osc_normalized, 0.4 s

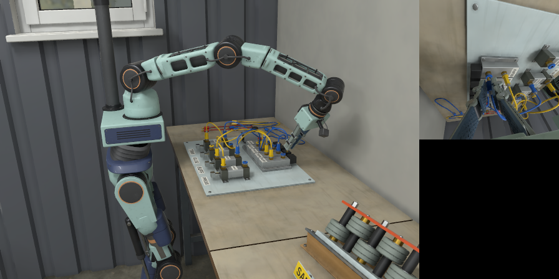R 553 -183 957, -25 53 -81, -92 -39 2, 12. Base. Camera -4 -1430 1454, 19 92 -33, 98 -21 -3

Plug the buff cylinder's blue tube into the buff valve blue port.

[-0.043, 0.090, -0.059, 0.003, -0.003, 0.005, 0.99, 0.000, 0.000, 0.000]
